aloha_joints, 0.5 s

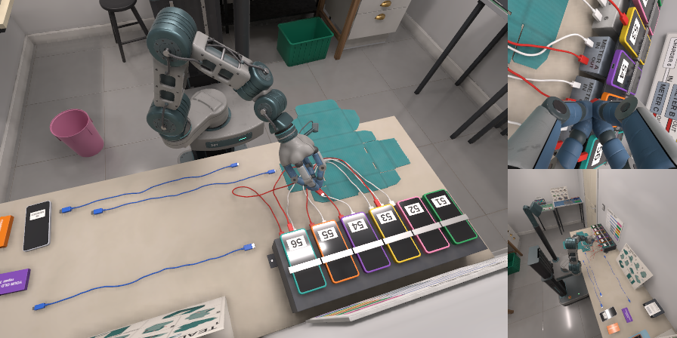R joints 53 -120 8 121 30 7 70, 493 225 970, 68 34 -64, 72 -43 54, 0, tips 0 -9 158, 9 0 158, 0 9 158, -9 0 159. Torso joints 521. Base. Camera 779 -64 1668, -47 17 -86, 29 96 2
[0.930, -2.101, 0.142, 2.117, 0.527, 0.131, 1.220, 0.00, 0.000, -0.009, 0.158, 0.009, 0.000, 0.158, 0.000, 0.009, 0.158, -0.009, 0.000, 0.159, 0.521, 0.000, 0.000, 0.000]

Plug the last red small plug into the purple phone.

[0.656, -2.029, 0.460, 1.781, 0.850, 0.331, 1.443, 0.00, 0.000, 0.022, 0.135, -0.034, 0.000, 0.121, 0.000, -0.032, 0.122, 0.035, 0.000, 0.121, 0.521, 0.000, 0.000, 0.000]
